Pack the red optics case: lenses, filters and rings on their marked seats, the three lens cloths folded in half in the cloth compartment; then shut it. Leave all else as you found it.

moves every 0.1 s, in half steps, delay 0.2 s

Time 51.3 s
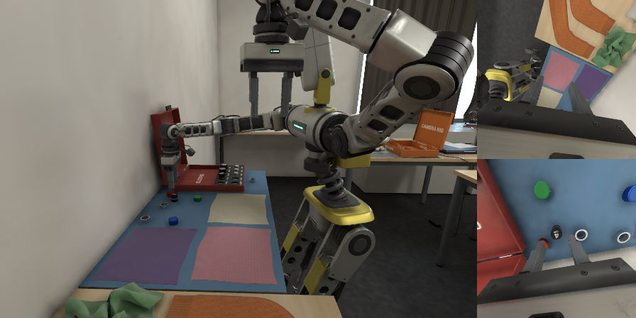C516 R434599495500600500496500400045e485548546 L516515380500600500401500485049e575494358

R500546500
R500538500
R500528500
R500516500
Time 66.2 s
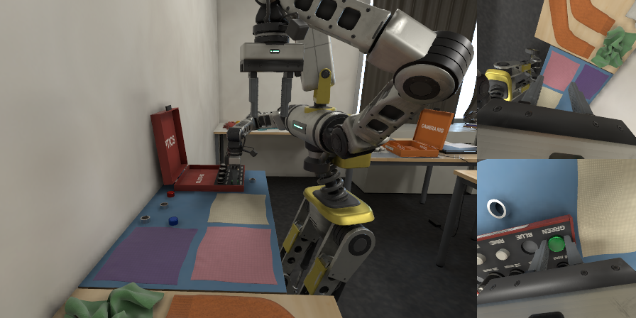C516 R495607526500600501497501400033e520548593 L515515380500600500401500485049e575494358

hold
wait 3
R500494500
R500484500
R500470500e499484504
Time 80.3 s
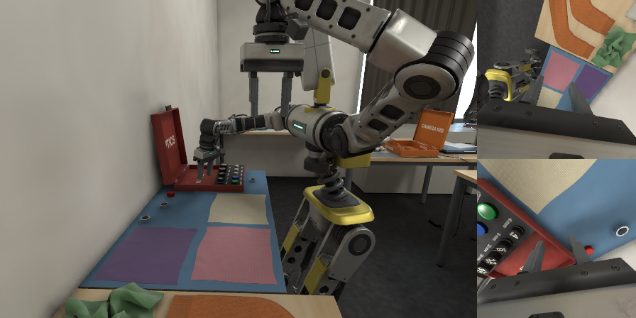C516 R461595509485598511445501416048e496550571 L516515380500600500401500485049e575494357

R415506473504526509500
R417512485503520507500
R421520498503514505500
R430526514
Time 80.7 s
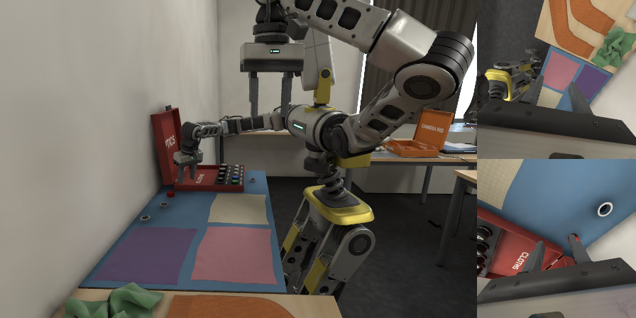C516 R443596503483597518430501428048e489550557 L515515380500600500401500485049e575494357

R442526520500502502500
R458520519
R473514513
hold
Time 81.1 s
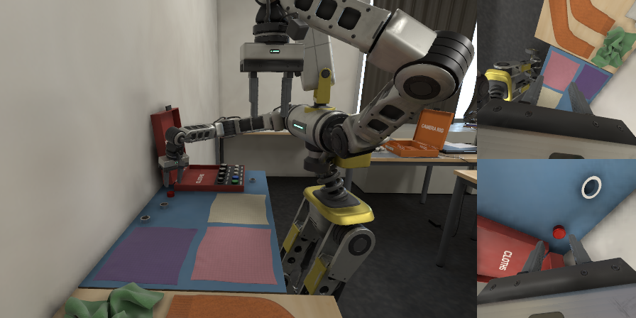C516 R429601505483597520426501432048e486550549 L515515380500600500401500485049e575494357

hold
R500502500
hold
hold
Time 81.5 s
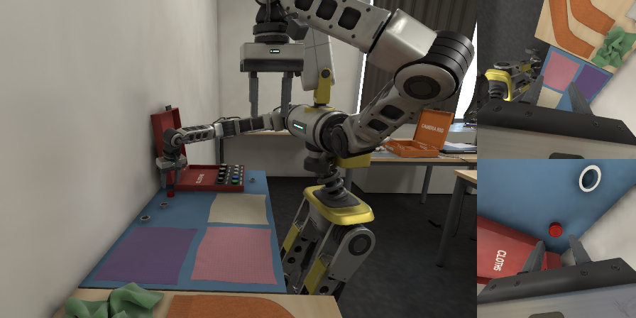C516 R427602507483597519427500432048e486550548 L516515380500600500401500485049e575494357

R500506500
R500516500
R500536500
R500548502
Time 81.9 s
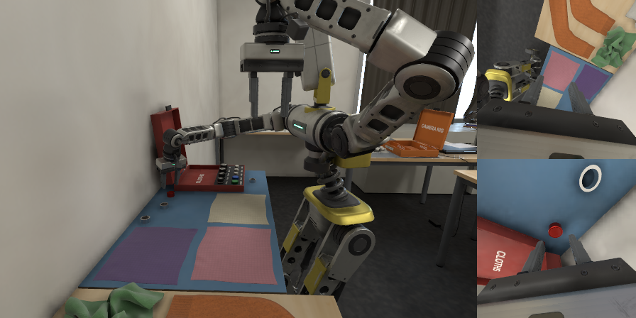C516 R427604507483597519427500432048e486550548 L516515380500600500401500485049e575494357

R498540502
R498524500
R500510500
hold
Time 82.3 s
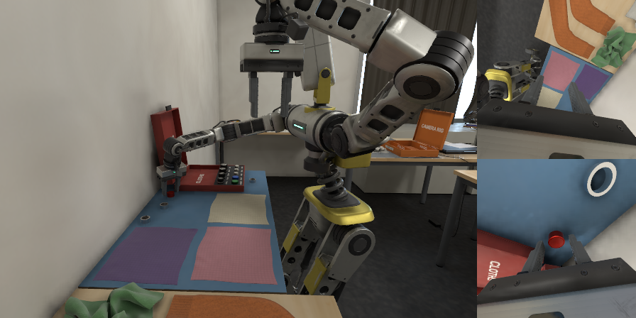C516 R427612507483597520427501432048e487554547 L515515380500600500401500485049e575494357

hold
hold
R500500500500500500494
hold
R500500500500500500494
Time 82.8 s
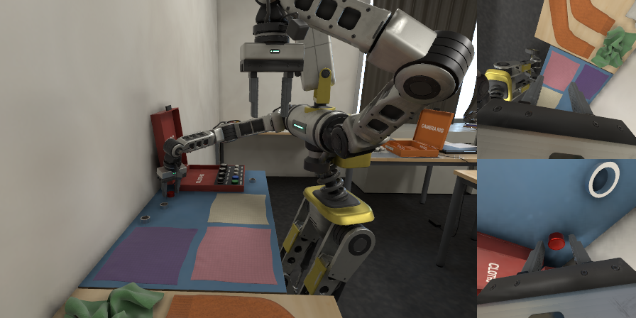C516 R427613507483597519427500432047e487554547 L515515380500600500401500485049e575494357

hold
R500500500500500500494
hold
R500500500500500500494
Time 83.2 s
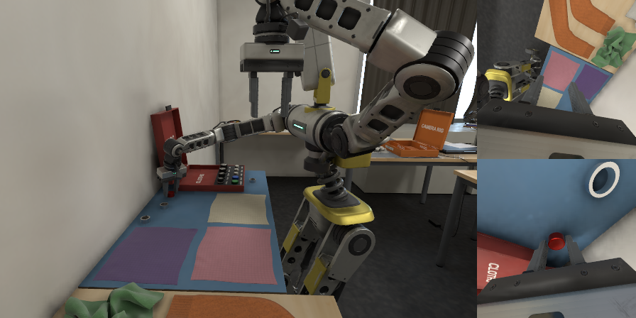C516 R427613507482597519427500432031e487554547 L516515380500600500401500485049e575494357

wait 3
R500490500
R500478500
R500456500
R504442499
R525440496
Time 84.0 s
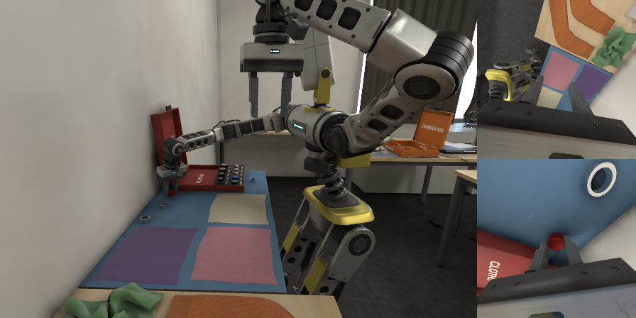C516 R427611507482597519427500432031e487553548 L515515380500600500401500485049e575494357

R550450491
R569460490
R576468493500498500500
R570480517500492498500
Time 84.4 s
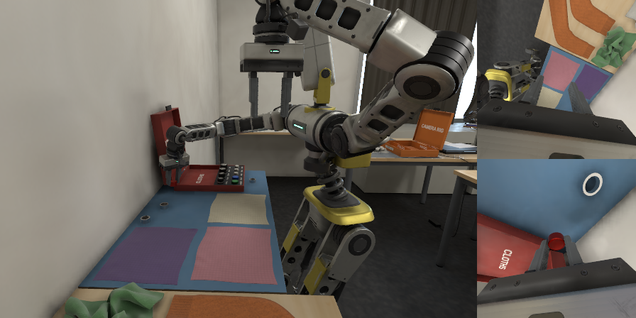C516 R432599506482596519427500432031e487549552 L515515380500600500401500485049e575494357

R559490543500484498500
R552498564500480498500
R547500576500476498500
R545502579500474498500
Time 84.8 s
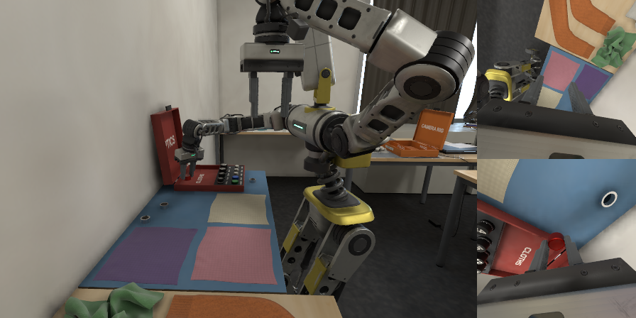C516 R446594509481596518431500427031e491548562 L515515380500600500401500485049e575494357

R545500579500474500500
R545500577500476500500
R545500577500476498500
R543500579500476498500
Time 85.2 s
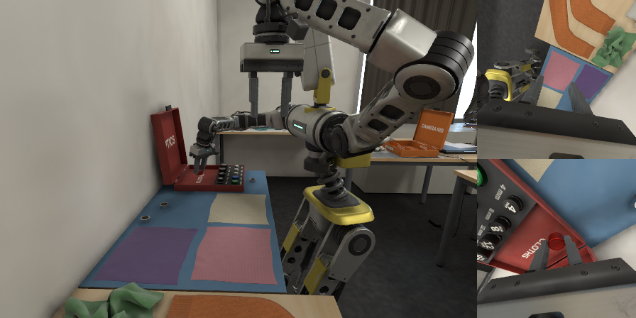C516 R456594525478596515446500416031e503546580 L515515380500600500401500485049e575494357

R541502578500476500500
R536500582500478500500
R532500583500478500500
R530500585500478498500
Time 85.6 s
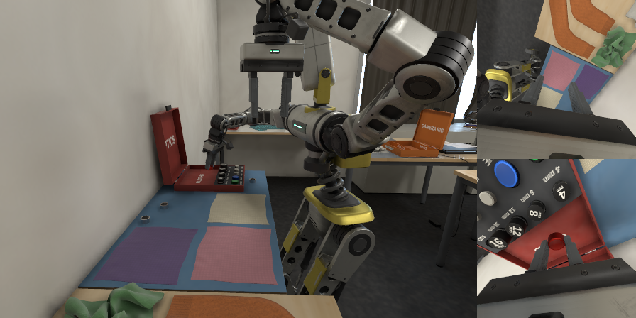C516 R466594542476596510462500408031e522541595 L515515380500600500401500485049e575494357

R528500584500480498500
R527500586500480500500
R527500586500480500500
R528500584500478500500
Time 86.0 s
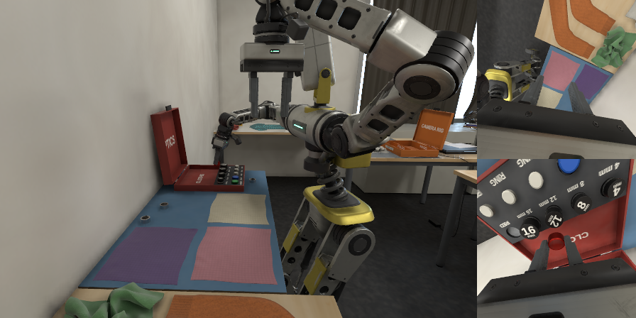C516 R473594560475597506477500403031e542534602 L516515380500600500401500485049e575494357

R526504580500480500500
R520518560502486500500
R512532535502490500500
R505534515
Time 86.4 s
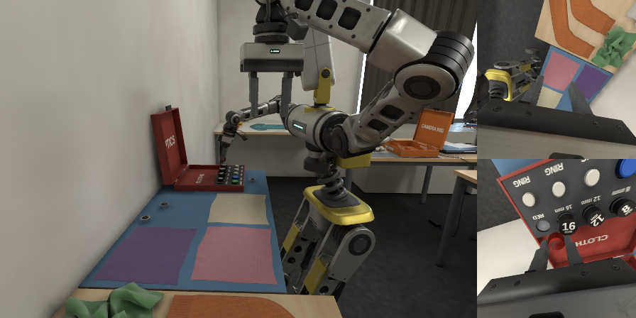C516 R479594578474597502492500400031e558527603 L516515380500600500401500485049e575494357

R501526504
hold
R500504500
hold
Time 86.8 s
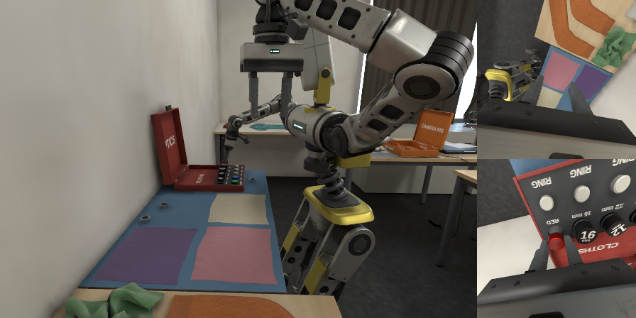C516 R480600582474596501497501400031e560526603 L515515380500600500401500485049e575494357

hold
R500502500
R500506500
R500512498
R500518498
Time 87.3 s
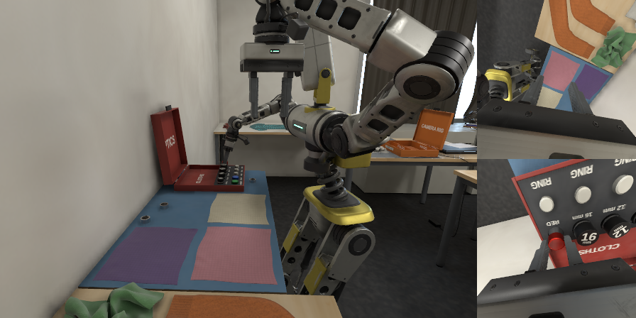C516 R480601582474596502496501400031e560526603 L515515380500600500401500485049e575494357

R500520500
R500518500
R500514500
R500510500
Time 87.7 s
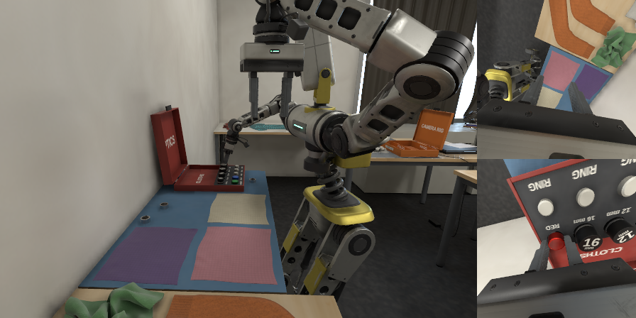C516 R480605582474596502496501400031e559526603 L515515380500600500401500485049e575494357

Re500506500
hold
hold
hold
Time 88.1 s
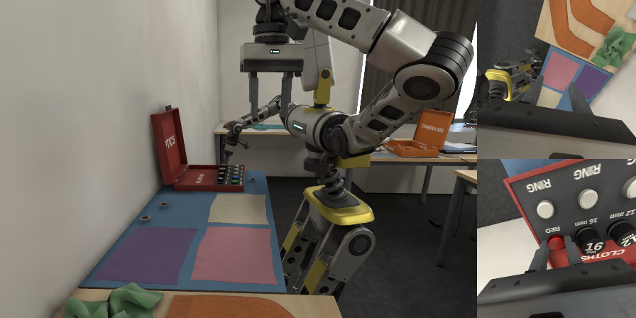C516 R480607582474596502496501400031e558527603 L515515380500600500401500485049e575494358

R500500500498500500510
R500500500498500500506
R500500500500500500500
hold
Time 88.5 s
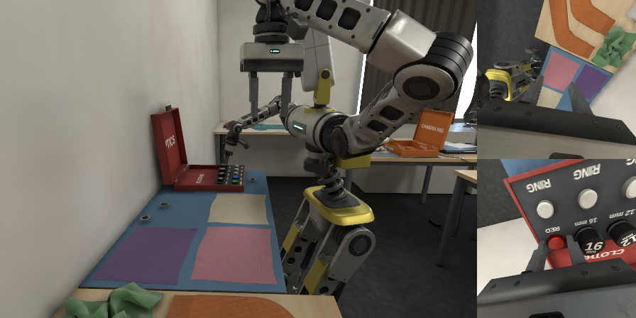C516 R480607582474597501497500400041e558527603 L515515380500600500401500485049e575494358

hold
hold
R500490500
R500476500
R500452500
